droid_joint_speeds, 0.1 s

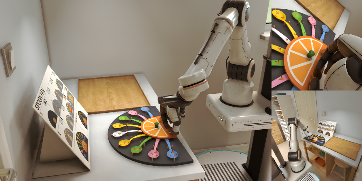R joints -48 28 94 -60 100 106, 493 296 28, 1 1 -100, 18 -98 -1, 9, tips 25 43 154, 25 86 157, 9 61 105, -14 57 94, -30 55 84. Torso joints 387. Base. Camera 732 1252 627, -10 -91 -39, -99 12 -2

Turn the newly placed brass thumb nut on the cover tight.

[0.29, 0.52, -0.83, 0.23, 1.18, 0.64, 1.00, 0.005, 0.011, -0.001, 0.005, -0.016, -0.004, 0.000, -0.001, -0.017, 0.000, 0.000, -0.011, 0.002, 0.002, -0.015, 0.001, 0.000, 0.000, 0.00]
